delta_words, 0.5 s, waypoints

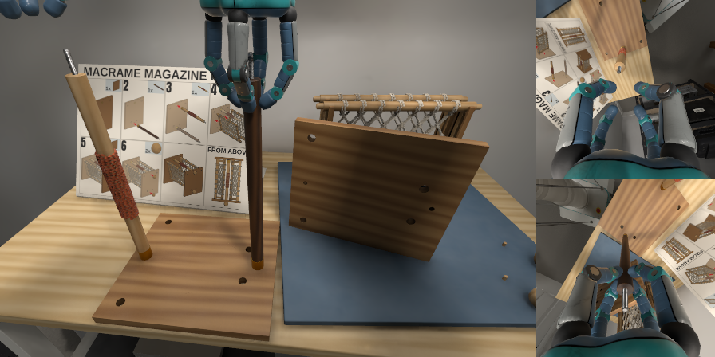R -17 85 283, 0 100 0, 21 0 98, 13, tips 0 -15 122, 14 0 122, 0 12 122, -13 0 122. L -240 0 303, 0 100 0, 36 0 -93, 37, tips 0 25 124, 26 0 123, 0 -26 123, -26 0 123. Base. Head -16 34. Camera 381, 0 56 83, 100 0 0

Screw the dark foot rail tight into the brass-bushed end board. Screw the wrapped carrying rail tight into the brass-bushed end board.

R down 1 open 10t500495500i505500500m500506500r495500501 L right 0 open 1i499500500m500499500r499500499 B500500500
